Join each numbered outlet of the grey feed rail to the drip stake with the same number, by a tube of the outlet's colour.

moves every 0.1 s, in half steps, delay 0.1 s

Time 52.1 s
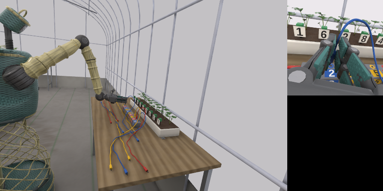C513 R468597591597507522521507403010e371479577

R521512506489492481500
R511506501
hold
R500500500500500500500
hold
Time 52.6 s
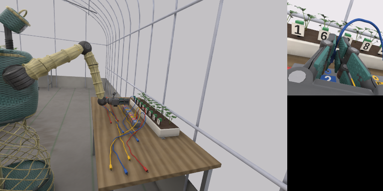C513 R471599592597500525525501403010e373486581

hold
hold
hold
hold
R498510499497500501500
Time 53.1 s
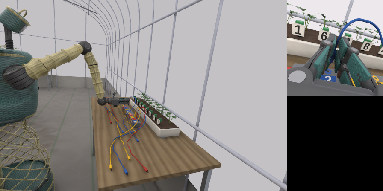C513 R471599592597500525525501403010e373486581

R499520497
R499522497
R501518498
R500512500
R502508501
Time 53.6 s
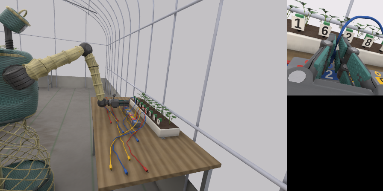C513 R471604591597501526526500403010e375490582

R502512501499500502500
R502518501
R500522500500500504500
R502526501
R502528501
